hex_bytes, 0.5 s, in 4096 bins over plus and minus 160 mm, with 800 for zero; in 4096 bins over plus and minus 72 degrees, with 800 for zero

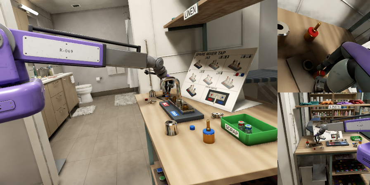R 149 262 1051, 0 100 0, 63 0 78, 10, tips 15 33 122, 24 58 122, 6 58 123, -8 28 68, -16 30 59. Base. Camera 304, -3 22 97, 99 13 0

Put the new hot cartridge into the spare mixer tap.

5E05BF5AF804802999FFF8008008008008008008008008008018067EC7FF8067F1800800800
